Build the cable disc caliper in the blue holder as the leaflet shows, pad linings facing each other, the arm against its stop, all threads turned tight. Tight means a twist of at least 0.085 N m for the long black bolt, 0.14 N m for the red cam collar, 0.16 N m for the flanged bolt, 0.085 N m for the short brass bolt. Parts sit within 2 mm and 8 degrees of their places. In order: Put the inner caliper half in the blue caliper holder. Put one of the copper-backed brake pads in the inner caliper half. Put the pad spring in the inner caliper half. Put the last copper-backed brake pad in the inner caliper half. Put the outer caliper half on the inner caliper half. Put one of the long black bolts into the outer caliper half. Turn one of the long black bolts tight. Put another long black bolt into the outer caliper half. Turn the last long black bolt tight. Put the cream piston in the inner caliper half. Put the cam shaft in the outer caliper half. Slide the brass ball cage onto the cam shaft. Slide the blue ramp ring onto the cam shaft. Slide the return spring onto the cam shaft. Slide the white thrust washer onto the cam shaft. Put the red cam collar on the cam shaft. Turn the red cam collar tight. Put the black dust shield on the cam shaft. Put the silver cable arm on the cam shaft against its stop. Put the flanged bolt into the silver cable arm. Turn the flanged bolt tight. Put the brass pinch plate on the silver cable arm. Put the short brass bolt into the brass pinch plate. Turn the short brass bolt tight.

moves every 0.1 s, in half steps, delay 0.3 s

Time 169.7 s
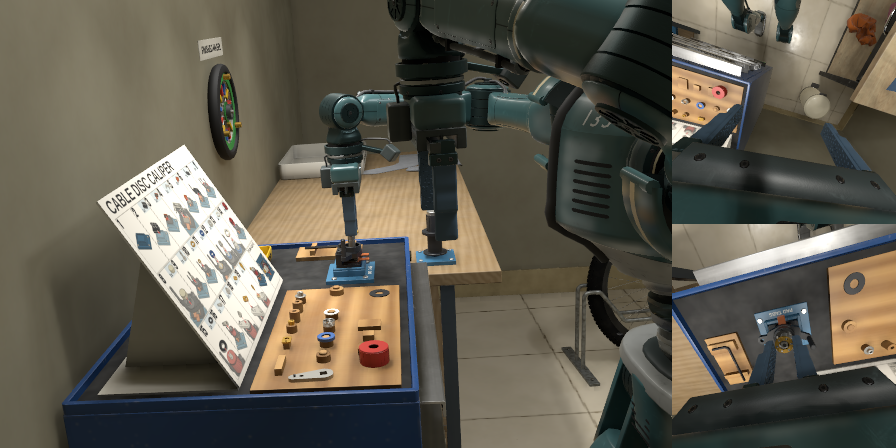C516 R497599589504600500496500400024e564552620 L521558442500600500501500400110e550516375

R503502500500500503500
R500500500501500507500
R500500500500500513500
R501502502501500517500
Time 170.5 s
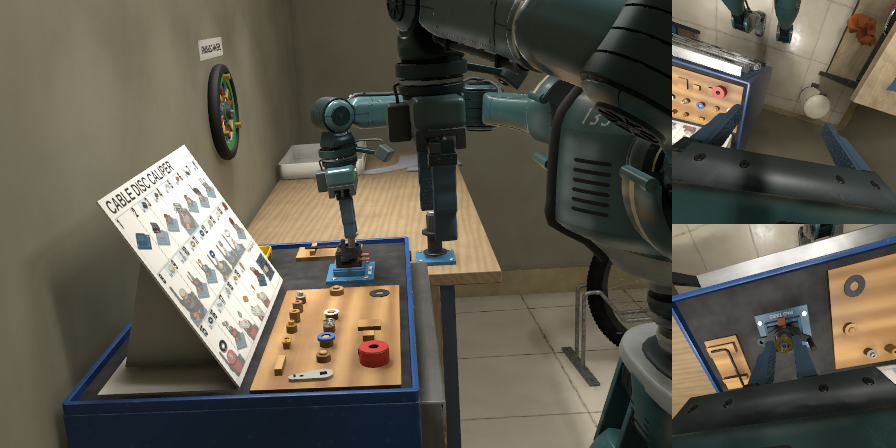C516 R497600589505600500496500400024e563552620 L520558442500600500501500400110e550516375

hold
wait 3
R498504501498500486500
R498508501498500473500
R500508500499500480500
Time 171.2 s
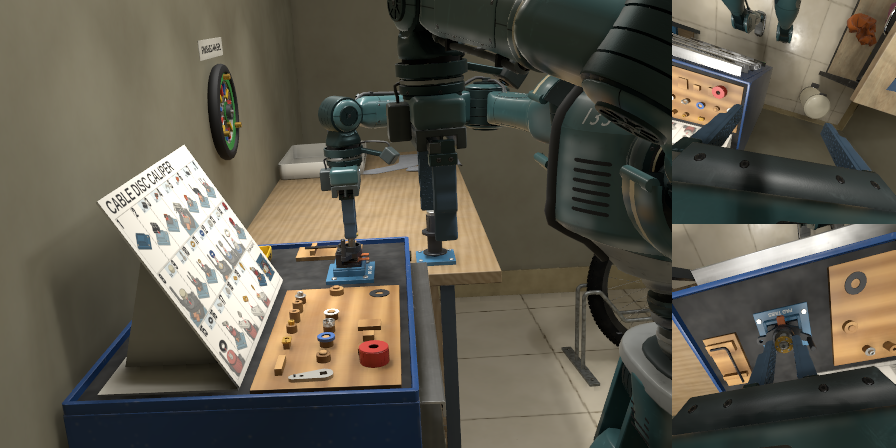C516 R497600589501600500496500400024e565552620 L520558442500600500501500400110e550516375

R500506500
R503502500502500499500
R503502500500500500500
R500502500501500507500
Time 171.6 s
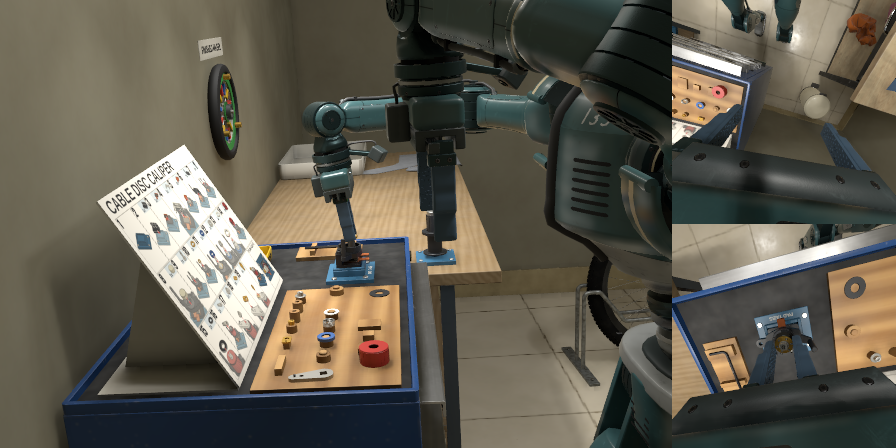C516 R496602589514599499496500400024e559552618 L520559442501600500501500400110e550516375

R500502500500500513500
R502500499500500516500
R502500499500500516500
R500502500501500510500
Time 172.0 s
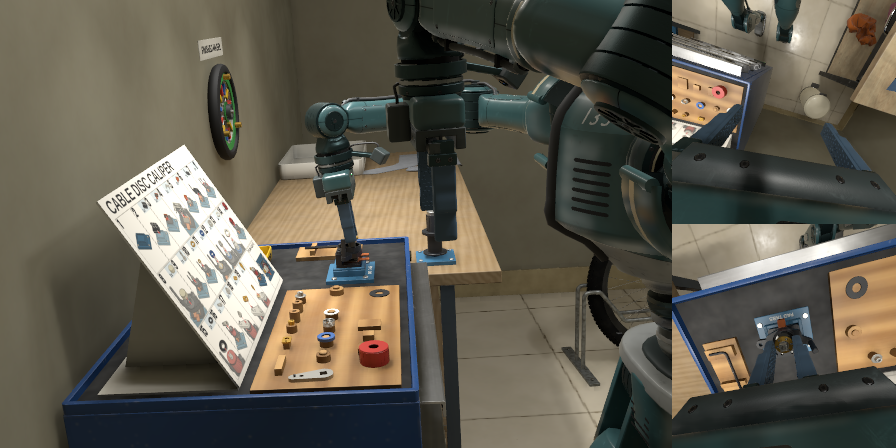C516 R497602589511599500496500400024e560552619 L520558442501600500501500400110e550516375

hold
R498500501
hold
hold
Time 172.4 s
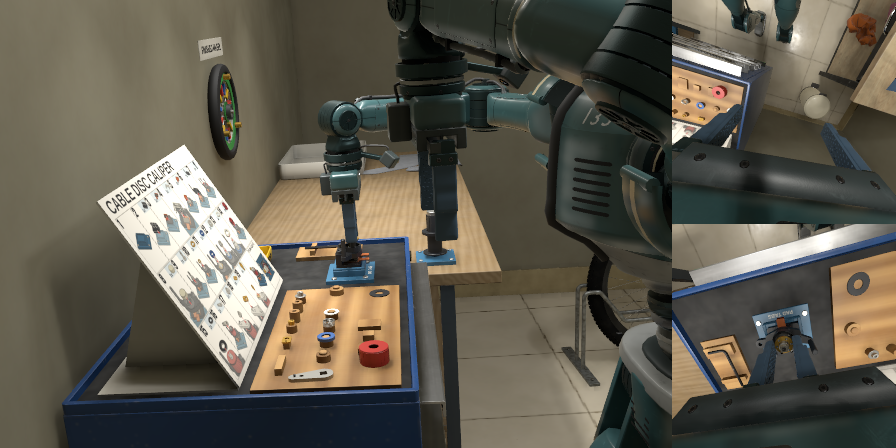C516 R497603589502600500496500400024e564552620 L520558442500600500501500400110e550516375

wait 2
R500504500
R500506500500500497500
R500508500
R500506500
